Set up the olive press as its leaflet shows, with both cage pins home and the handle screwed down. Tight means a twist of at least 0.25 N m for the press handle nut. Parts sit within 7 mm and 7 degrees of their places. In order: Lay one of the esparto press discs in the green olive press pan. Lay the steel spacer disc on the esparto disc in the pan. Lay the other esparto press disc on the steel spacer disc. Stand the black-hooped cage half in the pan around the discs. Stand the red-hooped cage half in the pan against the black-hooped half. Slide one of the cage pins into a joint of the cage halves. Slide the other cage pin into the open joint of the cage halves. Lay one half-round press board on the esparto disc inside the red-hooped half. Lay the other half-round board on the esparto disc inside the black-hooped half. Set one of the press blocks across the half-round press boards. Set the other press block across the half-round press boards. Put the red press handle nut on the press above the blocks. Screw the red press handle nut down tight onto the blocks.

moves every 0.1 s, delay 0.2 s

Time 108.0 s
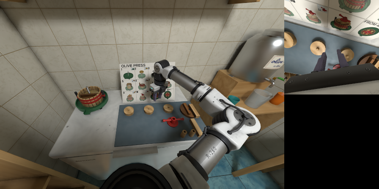C541 R531612366499600501587500549034e574567287 E492541

R565508496499517499500e512505475
R564507495500517500500e510505478
R562507496500517500500e508505481
R554507496500515500500e505502488
R543505497500511499500
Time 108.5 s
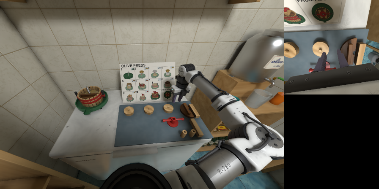C541 R561616364499600500597501522034e579569277 E492541

R525503498500506499500
hold
R501500500
hold
hold
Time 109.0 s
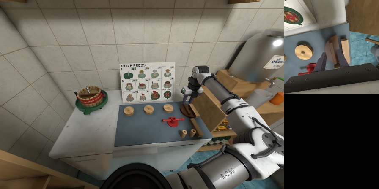C541 R576618363499600500600501509034e581570273 E492541

R501502501500502500500
R503505501500503500500
R503509501
R501513500
R500518500
R499522500
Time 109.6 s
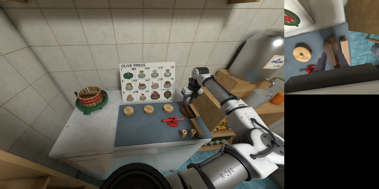C541 R577620363500600500600500506034e581571273 E492541

R500519500
R500513500
R500506500e500498500
R500502500e500496500
Re500497500
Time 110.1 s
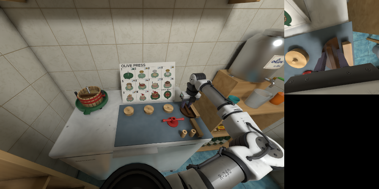C541 R577629363500600500600500506034e581576273 E492541

R500500500500500500466
hold
hold
hold
hold
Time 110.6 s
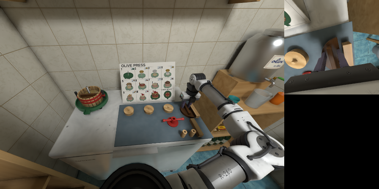C541 R577629363500600500600500506020e581575273 E492541

hold
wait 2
R500486500
R499469500500501500500
R495452501500502500500
R488445502500503499500e495472505
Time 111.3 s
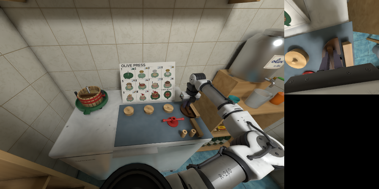C541 R577625363500600500600500506013e581573273 E492541

R474448505500506499500e492470511
R461457507500510500500e490474515
R448474509500513500500e489483519
R442486510500515500500e488488522
R438493511500516500500e487491523
